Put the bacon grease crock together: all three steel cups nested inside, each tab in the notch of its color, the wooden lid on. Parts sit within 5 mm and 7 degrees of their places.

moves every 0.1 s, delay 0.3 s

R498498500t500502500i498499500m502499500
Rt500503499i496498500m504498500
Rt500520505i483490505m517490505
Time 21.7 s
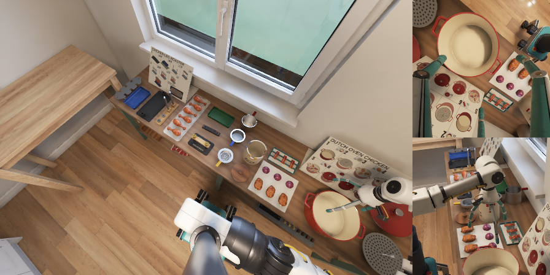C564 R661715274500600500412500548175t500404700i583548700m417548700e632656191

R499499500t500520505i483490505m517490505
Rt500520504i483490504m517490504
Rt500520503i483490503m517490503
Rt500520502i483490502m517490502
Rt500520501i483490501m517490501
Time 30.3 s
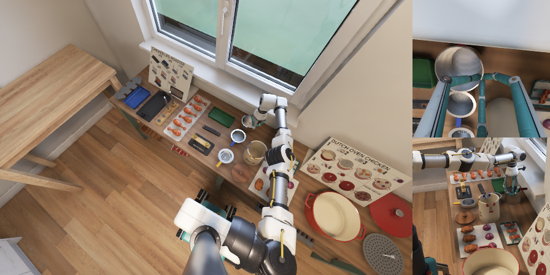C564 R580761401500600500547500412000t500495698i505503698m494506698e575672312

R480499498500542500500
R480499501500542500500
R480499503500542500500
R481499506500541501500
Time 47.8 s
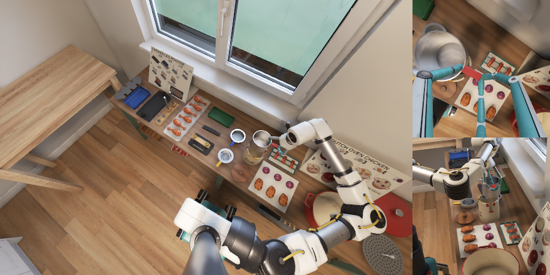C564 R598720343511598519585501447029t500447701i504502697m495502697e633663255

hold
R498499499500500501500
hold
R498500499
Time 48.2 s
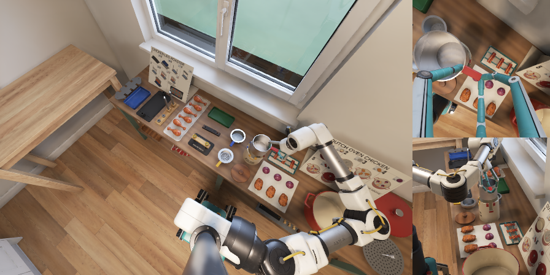C564 R598721339510598518585501447029t500447701i504502697m495502697e635663250

R498507500
R497517501500501501500
R497527500
R497532500
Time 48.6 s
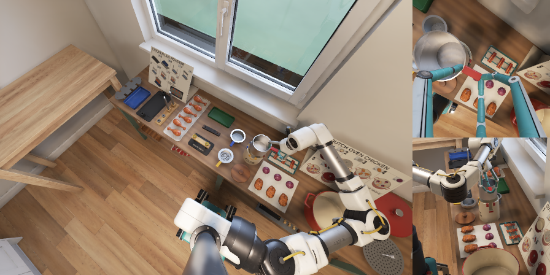C564 R598722339510598518585501447029t500447701i504502697m495502698e635664250

R498535499
R498535499
R499536500
R499536499
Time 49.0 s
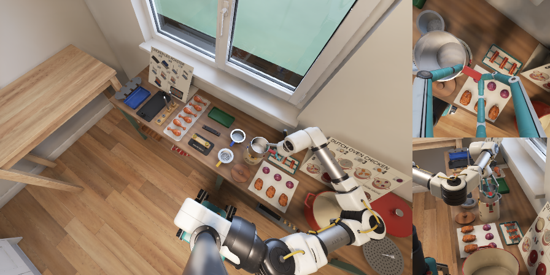C564 R597731339509598517584502446029t500447701i504502697m495502697e634667250

R499535500
R498534499
R498529499
R498524499
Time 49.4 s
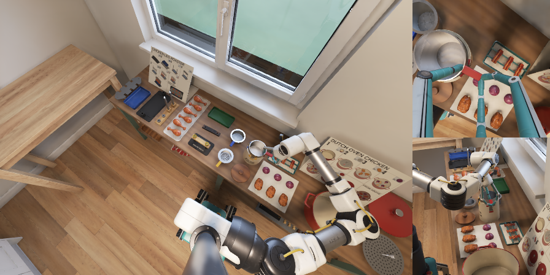C564 R597745339509598517584501446029t500447701i504502697m495502698e634672249

R499518500
R498514500
R499508500
R498503499
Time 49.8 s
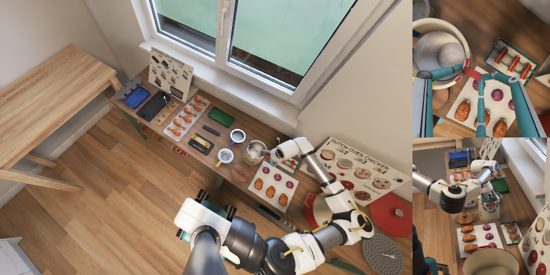C564 R597755339509598517584502446029t500447701i504502697m495502698e632677248

hold
hold
hold
Rt500486500i508505500m492505500
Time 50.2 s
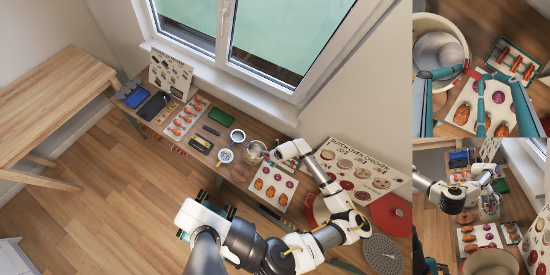C564 R597758339509598518584502446029t500447701i504502697m495502697e632679248

Rt500481499i506504498m494504498
Rt500481498i506504498m494504498
R499499500500500499500t500486499i508506501m492505501
Rt500494500i506504503m494503503
Rt500498500i503502503m497502503
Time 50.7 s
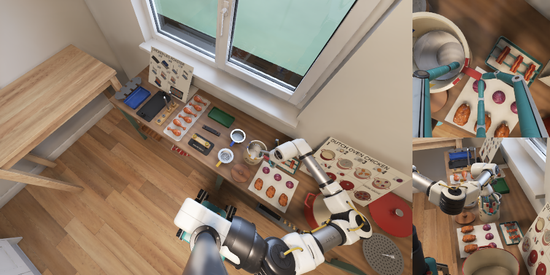C564 R597758339509598518584502446047t500432700i509505696m490505696e632679248

Rt500501500i500500502m500500502
hold
hold
hold
R498486500
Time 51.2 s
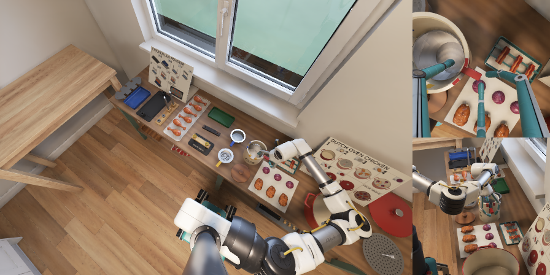C564 R597758339510598518584501446062t500424699i515509699m484509699e632679248

R499472500
R499456500
R498451500500501500500
R490456503499506501500
R481466507498513501500e496488523
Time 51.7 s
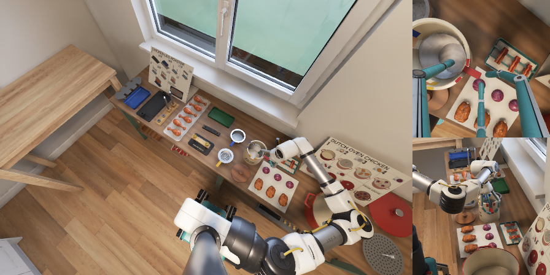C564 R597753339510598518585501447062t500424699i515509699m485509699e632677248

R466477514497523502500
R454484519496532502500
R445490523496538503500
R442495525496540503500
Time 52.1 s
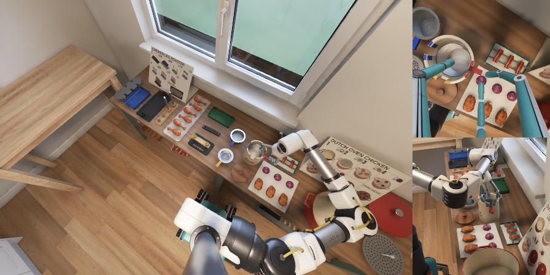C564 R593739341510598516579502439062t500424699i515509699m485509699e633672252

R440501526497540504500
R439506526498540505500e463508550
R439512526499541505500e463506545
R441517526500541505500e462509539
